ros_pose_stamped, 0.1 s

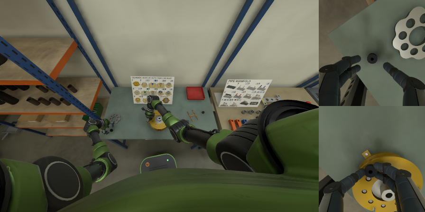R 503 -6 906, 2 0 -100, 77 -63 2, 16, tips 0 -22 144, 12 12 146, -12 12 146. L 480 380 871, -4 3 -100, 71 -70 -5, 48, tips 0 33 145, 12 -32 146, -12 -32 146. Base. Head -11 60. Camera 101 -11 1827, 49 -9 -87, -19 -98 0
right_pose: {position: {x: 0.5026, y: -0.0055, z: 0.9059}, orientation: {x: 0.904, y: 0.428, z: 0.008, w: 0.006}}
right_gripper: {position: 0.0164}
right_thumb: {thumb_x: 0.0000, thumb_y: -0.0218, thumb_z: 0.1438}
right_index: {index_x: 0.0115, index_y: 0.0119, index_z: 0.1463}
right_middle: {middle_x: -0.0115, middle_y: 0.0116, middle_z: 0.1462}
left_pose: {position: {x: 0.4801, y: 0.3801, z: 0.8709}, orientation: {x: -0.923, y: -0.384, z: 0.010, w: 0.021}}
left_gripper: {position: 0.0479}
left_thumb: {thumb_x: 0.0000, thumb_y: 0.0334, thumb_z: 0.1453}
left_index: {index_x: 0.0115, index_y: -0.0318, index_z: 0.1463}
left_middle: {middle_x: -0.0115, middle_y: -0.0315, middle_z: 0.1462}
base: {forward: 0.0000, left: 0.0000, turn_left: 0.000}
head: {pan: -0.186, tilt: 1.050}

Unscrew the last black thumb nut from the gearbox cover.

right_pose: {position: {x: 0.5008, y: -0.0040, z: 0.9069}, orientation: {x: 0.700, y: 0.714, z: -0.001, w: 0.001}}
right_gripper: {position: 0.0017}
right_thumb: {thumb_x: 0.0000, thumb_y: 0.0101, thumb_z: 0.1280}
right_index: {index_x: 0.0115, index_y: -0.0171, index_z: 0.1313}
right_middle: {middle_x: -0.0115, middle_y: -0.0155, middle_z: 0.1322}
left_pose: {position: {x: 0.4797, y: 0.3802, z: 0.8711}, orientation: {x: -0.923, y: -0.384, z: 0.010, w: 0.021}}
left_gripper: {position: 0.0483}
left_thumb: {thumb_x: 0.0000, thumb_y: 0.0336, thumb_z: 0.1454}
left_index: {index_x: 0.0115, index_y: -0.0319, index_z: 0.1462}
left_middle: {middle_x: -0.0115, middle_y: -0.0316, middle_z: 0.1462}
